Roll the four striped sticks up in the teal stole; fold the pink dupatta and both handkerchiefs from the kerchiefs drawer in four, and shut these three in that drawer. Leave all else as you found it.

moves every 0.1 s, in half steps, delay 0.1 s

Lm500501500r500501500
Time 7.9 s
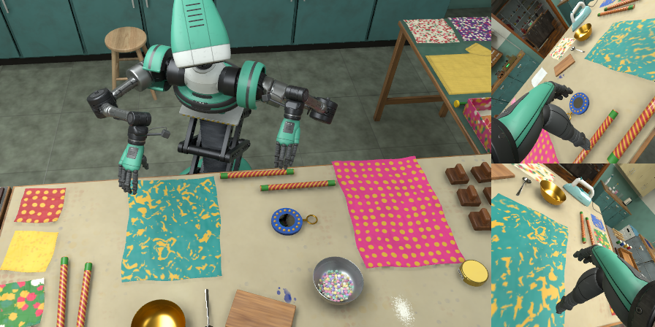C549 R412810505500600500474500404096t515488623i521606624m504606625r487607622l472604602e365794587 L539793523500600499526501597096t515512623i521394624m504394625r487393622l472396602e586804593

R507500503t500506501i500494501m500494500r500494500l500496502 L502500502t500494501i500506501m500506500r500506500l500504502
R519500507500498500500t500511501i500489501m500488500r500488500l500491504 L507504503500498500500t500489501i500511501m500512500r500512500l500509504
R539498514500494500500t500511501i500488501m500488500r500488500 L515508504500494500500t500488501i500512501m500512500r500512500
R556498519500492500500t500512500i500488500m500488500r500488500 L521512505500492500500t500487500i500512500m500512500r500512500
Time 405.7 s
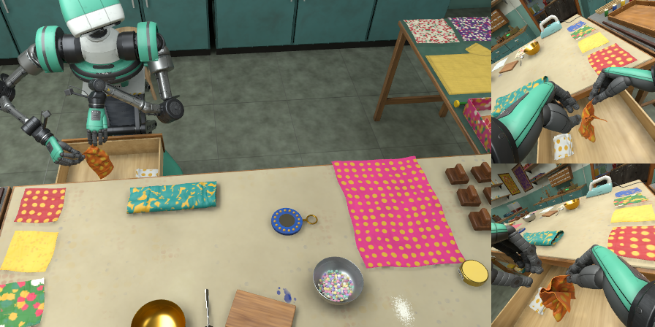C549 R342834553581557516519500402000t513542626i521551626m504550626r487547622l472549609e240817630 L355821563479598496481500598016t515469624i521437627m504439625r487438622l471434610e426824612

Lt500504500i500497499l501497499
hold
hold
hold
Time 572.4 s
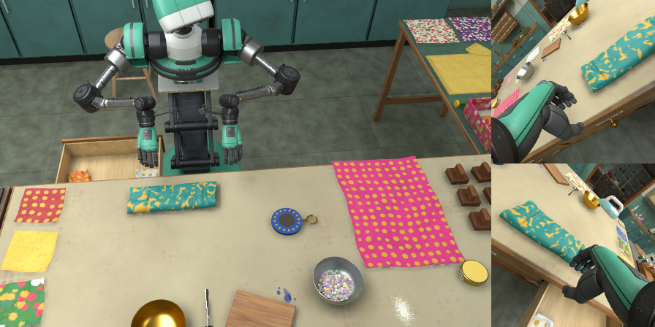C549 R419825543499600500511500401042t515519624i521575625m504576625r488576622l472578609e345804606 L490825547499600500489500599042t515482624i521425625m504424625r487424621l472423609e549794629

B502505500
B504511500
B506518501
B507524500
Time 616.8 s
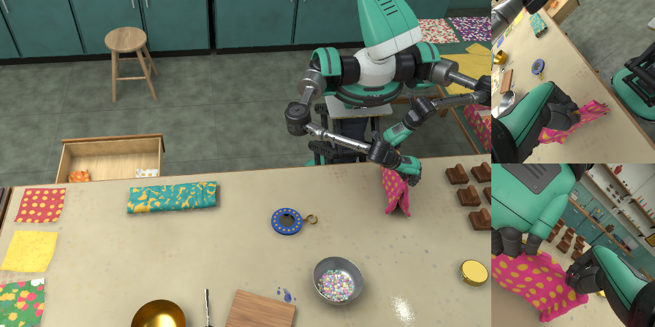C549 R651804508527596502596473511000t516537625i522552626m504550625r488547622l472549610e554781554 L646803543527596503596473511000t514464625i521450625m504450626r488453622l473451609e731761577

R499470543502500488500 L499468543502500486500e488468504
R501476542502500488500 L501474544502500488500
R502482538502500488500 L502480538502500489500
R501488532503498491500 L501486530503500491500
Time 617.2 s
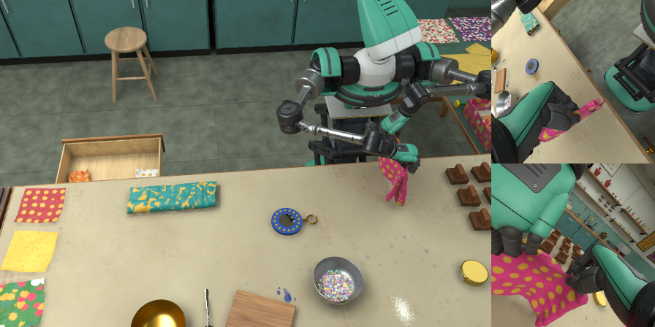C549 R652797517537593504592463510000t516537625i522552626m504550625r488547622l472549610e548782558 L646796552537593503592463510000t514464625i521450625m504450626r488453622l473451609e729755578

R500494524501498494500 L500492522501500494500
R500496514501500496500 L501496516501500496500
R501496508
hold
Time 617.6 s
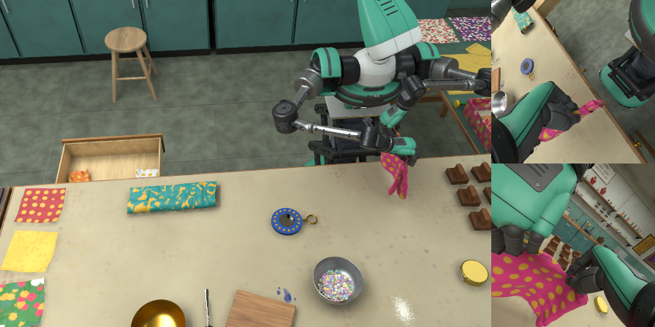C549 R652795522542591505590458510000t516537625i522552626m504550625r488547622l472549610e544783560 L647794557541591504590458510000t514464625i521450625m504450626r488453622l473451609e728753578

hold
hold
hold
hold
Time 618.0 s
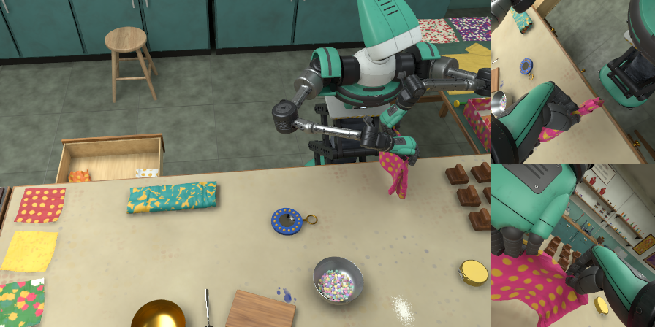C549 R652795522542591505590458510000t516538625i522552626m504550625r488547622l472549610e544783560 L647794558542591505590458510000t514464625i521450625m504450626r488453622l473451609e728752578

L500498502
hold
hold
hold
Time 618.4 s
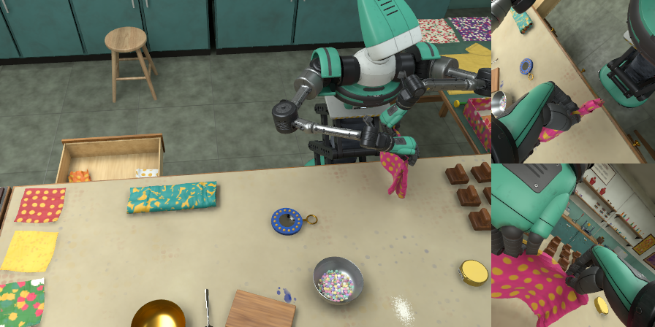C549 R652795522542591505590458510000t516537625i522552626m504550625r488547622l472549610e544783560 L647794558541591505590458510000t514464625i521450625m504450626r488453622l473451609e728752578

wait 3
B500499500
B499497500
B498493500
B496490500
L496500501500500498500 B495486500
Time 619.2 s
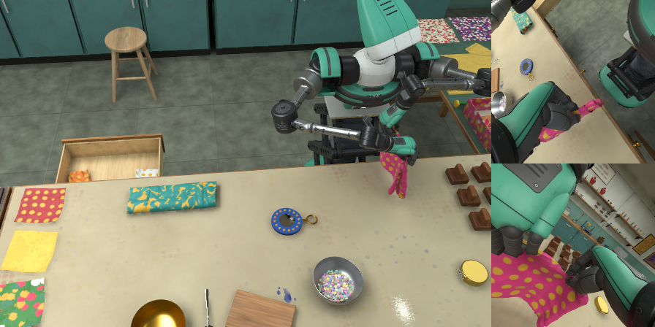C549 R651795523541591505590458510000t516537625i522552626m504550625r488547622l472549610e543783560 L646794558541591505590458510000t514464625i521450625m504450626r488453622l473451609e727752578

B494483499
B493479499
L498498500 B492476500
B491473500
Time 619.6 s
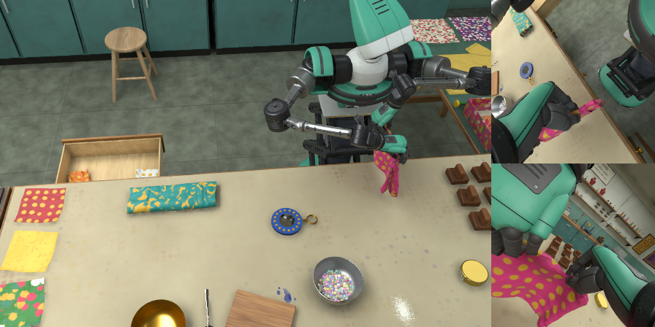C549 R643795524542591505590458510000t516538625i522552626m504550625r488547622l472549610e535783562 L638794559542591505590458510000t514464625i521450625m504450626r488453622l473451609e719752580

B490470499
B488467499
B487464499
B487461499
